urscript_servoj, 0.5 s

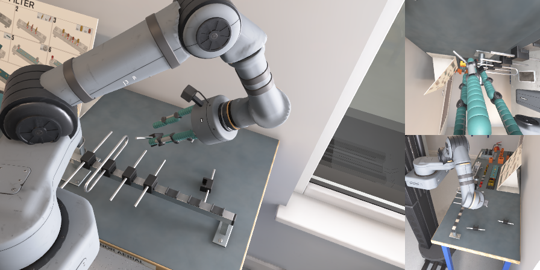R joints -18 71 54 95 1 93 -62, 452 -45 990, 0 77 -63, -60 -51 -62, 37. Torso joints 839. Base. Camera -102 -303 1586, 70 19 -69, 37 -92 11
servoj([-0.3132, 1.2379, 0.9405, 1.6522, 0.0150, 1.6151, -1.0791])
rq_move(180)
set_torso([0.839])
set_base([0.000, 0.000, 0.0000])

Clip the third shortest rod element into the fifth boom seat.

servoj([0.0716, 1.0478, 1.1226, 1.5730, -0.2124, 1.8942, -1.9401])
rq_move(255)
